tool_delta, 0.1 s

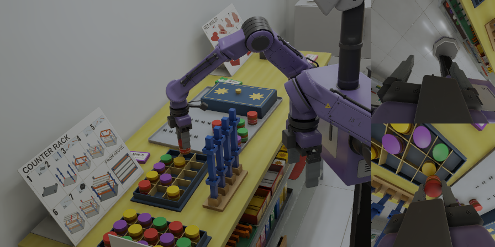R -103 912 1473, 0 100 1, -35 -1 94, 42. L 211 688 935, 0 100 0, -21 0 98, 94. Base. Camera 1035, -5 49 87, 99 11 0

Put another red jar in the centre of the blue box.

R554463505500501500490 L500500500500500500500 B500500500
